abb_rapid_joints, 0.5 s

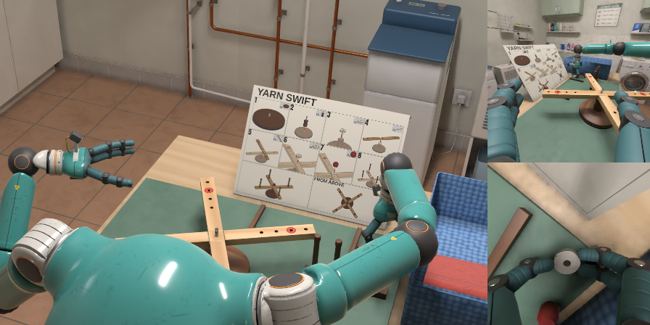R joints 95 59 -69 60 -93 84 -110, 641 -332 8, 3 -2 -100, 68 -74 4, 28, tips 0 -27 129, 12 19 131, -12 19 131. L joints 29 38 40 121 -68 81 -125, 429 267 231, 43 -90 -7, -90 -43 0, 126, tips 0 75 145, 12 -74 147, -12 -74 147. Torso joints 414. Base. Camera -822 -457 1225, 78 27 -57, 34 -94 2
T_ROB_R: MoveAbsJ [94.7,58.6,-69.4,59.8,-92.6,84.3,-110.4], vmax, fine, tool0;
T_ROB_R: g_MoveTo 28.3;
T_ROB_R: Set_thumb [0.0,-26.8,128.7];
T_ROB_R: Set_index [11.5,18.6,130.7];
T_ROB_R: Set_middle [-11.5,18.8,130.6];
T_ROB_L: MoveAbsJ [28.5,37.6,39.9,120.7,-68.0,81.0,-125.5], vmax, fine, tool0;
T_ROB_L: g_MoveTo 126.1;
T_ROB_L: Set_thumb [0.0,75.2,145.4];
T_ROB_L: Set_index [11.5,-74.1,146.5];
T_ROB_L: Set_middle [-11.5,-74.1,146.5];
Set_torso [414.1];
Set_base [0.0,0.0,0.0];

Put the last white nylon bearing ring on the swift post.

T_ROB_R: MoveAbsJ [94.6,58.2,-69.5,59.3,-92.7,84.0,-110.6], vmax, fine, tool0;
T_ROB_R: g_MoveTo 10.6;
T_ROB_R: Set_thumb [0.0,-16.1,126.2];
T_ROB_R: Set_index [11.5,10.5,127.4];
T_ROB_R: Set_middle [-11.5,10.9,127.3];
T_ROB_L: MoveAbsJ [28.6,37.6,39.8,120.6,-68.0,81.0,-125.4], vmax, fine, tool0;
